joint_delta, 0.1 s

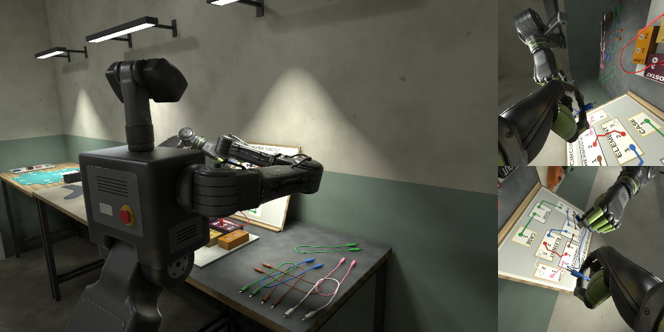R joints 84 13 -77 107 17 -82 5, 561 45 311, 83 -35 -43, 43 90 10, 0, tips 17 35 106, 19 55 108, 7 45 63, -10 43 56, -22 42 51. L joints 64 45 -38 82 114 -73 -108, 578 176 279, 65 -46 -61, 49 86 -12, 0, tips 19 -35 106, 23 -55 108, 7 -45 63, -10 -43 56, -22 -42 51. Torso joints 405. Base. Camera -473 -679 564, 79 57 -21, 58 -81 -4

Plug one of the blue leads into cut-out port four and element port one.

R500501500501500499500499t501508496i501491495m500500500r500499500l500500500 L500500500501500501501499t502491496i498510493m500500500r500500500l500500500 B501501551
